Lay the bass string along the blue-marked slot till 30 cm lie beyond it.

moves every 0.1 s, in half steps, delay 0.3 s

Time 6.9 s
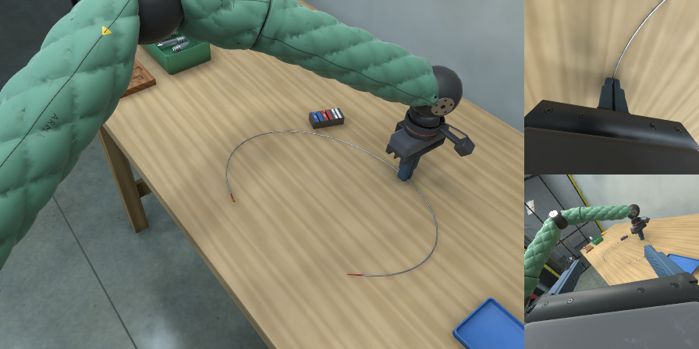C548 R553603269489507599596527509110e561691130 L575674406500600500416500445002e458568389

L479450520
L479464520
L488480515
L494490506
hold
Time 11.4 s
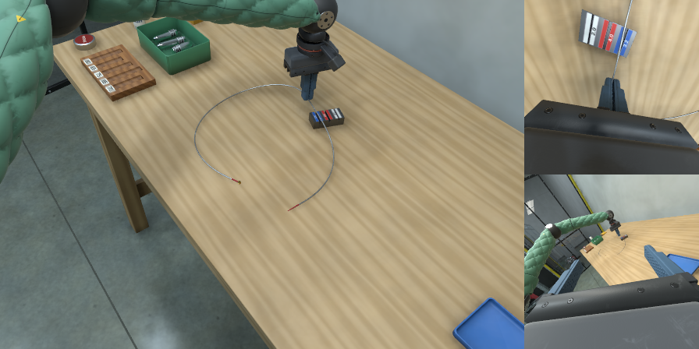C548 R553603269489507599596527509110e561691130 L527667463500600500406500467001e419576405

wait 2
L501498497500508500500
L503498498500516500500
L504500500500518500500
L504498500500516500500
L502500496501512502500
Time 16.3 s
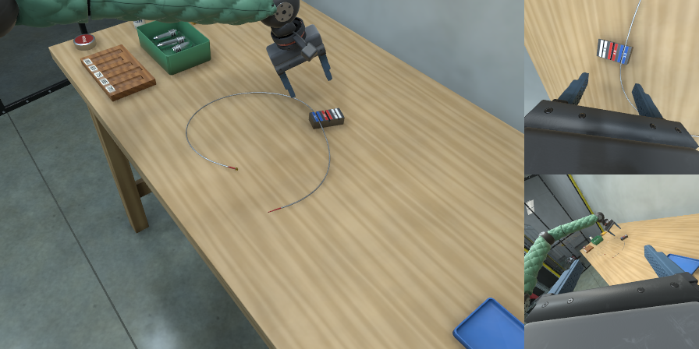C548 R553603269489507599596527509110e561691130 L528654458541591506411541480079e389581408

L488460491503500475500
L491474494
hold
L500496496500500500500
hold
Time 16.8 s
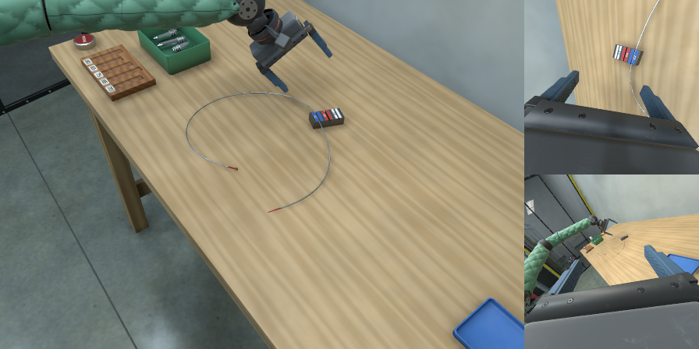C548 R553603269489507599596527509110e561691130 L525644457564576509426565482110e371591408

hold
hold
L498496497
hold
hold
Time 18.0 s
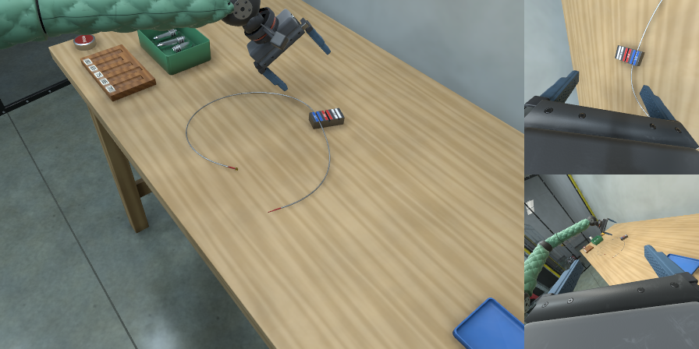C548 R553603269489507599596527509110e561691130 L524643457566575509427566482110e369591407

done
